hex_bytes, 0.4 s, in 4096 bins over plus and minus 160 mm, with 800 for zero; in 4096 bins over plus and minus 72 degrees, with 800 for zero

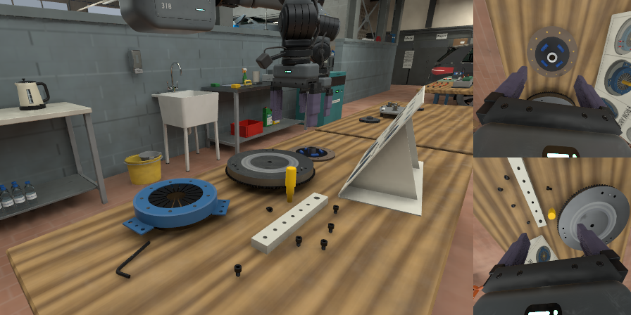R 133 133 653, 0 100 0, -65 0 76, 94. L 289 187 1039, 0 100 0, 66 0 -75, 94. Base. Camera 1218, -1 33 94, 100 2 0

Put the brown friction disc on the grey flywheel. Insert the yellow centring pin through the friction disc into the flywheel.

8007FE9767FC8027FF0008007FE96F800800800000800800800
